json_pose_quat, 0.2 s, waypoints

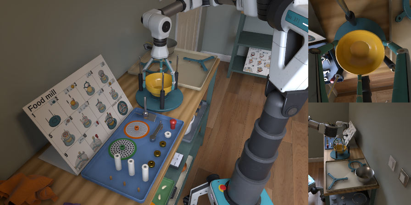R 420 -341 96, 0 0 -100, -96 -26 0, 146, tips 0 -80 200, 69 40 200, -69 40 200. Base. Camera 574 624 717, -11 -79 -61, -99 13 1
{"arm": {"position": [0.420, -0.341, 0.096], "rotation": [0.002, 0.795, -0.607, -0.001], "gripper": 0.146, "thumb": [0.000, -0.080, 0.200], "index": [0.069, 0.040, 0.200], "middle": [-0.069, 0.040, 0.200]}, "base": [0.000, 0.000, 0.000]}

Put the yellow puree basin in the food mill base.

{"arm": {"position": [0.420, -0.341, 0.093], "rotation": [0.001, 0.795, -0.606, 0.000], "gripper": 0.132, "thumb": [0.000, -0.072, 0.201], "index": [0.060, 0.034, 0.202], "middle": [-0.060, 0.034, 0.202]}}
